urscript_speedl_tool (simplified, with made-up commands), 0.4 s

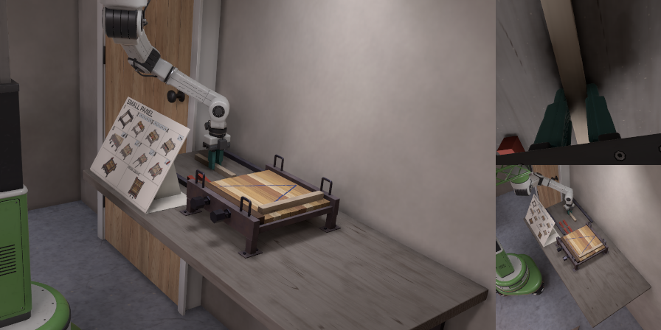R -56 824 2170, 0 100 0, 79 0 61, 21. Base. Camera 842, 3 35 94, 100 -8 0

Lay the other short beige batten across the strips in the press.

speedl(in_tool([0.001, 0.000, -0.142, 0.00, 0.00, 0.00]), a=5)
rq_move(255)
set_base([0.000, 0.000, 0.000])
